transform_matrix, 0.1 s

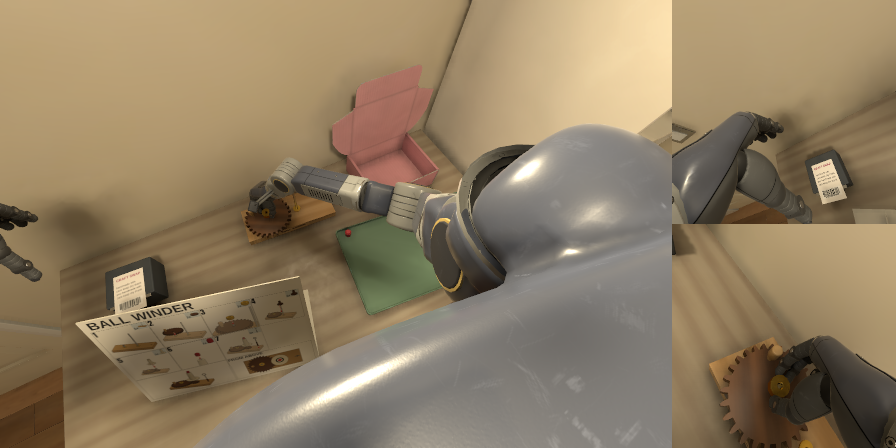R 566 -88 67, -11 9 -99, 93 36 -7, 24, tips 15 28 125, 24 68 126, 6 66 126, -10 40 66, -21 39 60. L 508 289 390, 0 0 -100, -100 0 0, 96, tips 15 12 123, 21 -106 124, 4 -106 125, -13 -107 122, -28 -104 102. Base. Head -33 62. Camera 88 -34 795, 39 -26 -88, -55 -84 0
right matrix: -0.346 0.932 -0.111 0.566 0.931 0.355 0.087 -0.088 0.120 -0.073 -0.990 0.067; gripper: 0.024; thumb: 0.015 0.028 0.125; index: 0.024 0.068 0.126; middle: 0.006 0.066 0.126; ring: -0.010 0.040 0.066; little: -0.021 0.039 0.060
left matrix: 0.000 -1.000 -0.003 0.508 -1.000 0.000 -0.001 0.289 0.001 0.003 -1.000 0.390; gripper: 0.096; thumb: 0.015 0.012 0.123; index: 0.021 -0.106 0.124; middle: 0.004 -0.106 0.125; ring: -0.013 -0.107 0.122; little: -0.028 -0.104 0.102
base: 0.000 0.000 0.000
head: -0.577 1.081

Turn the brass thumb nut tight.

right matrix: -0.295 0.949 -0.107 0.566 0.948 0.305 0.092 -0.089 0.120 -0.074 -0.990 0.066; gripper: 0.008; thumb: 0.016 0.037 0.122; index: 0.023 0.060 0.125; middle: 0.006 0.062 0.124; ring: -0.010 0.040 0.064; little: -0.021 0.039 0.058
left matrix: 0.000 -1.000 -0.002 0.508 -1.000 0.000 0.000 0.289 0.000 0.002 -1.000 0.390
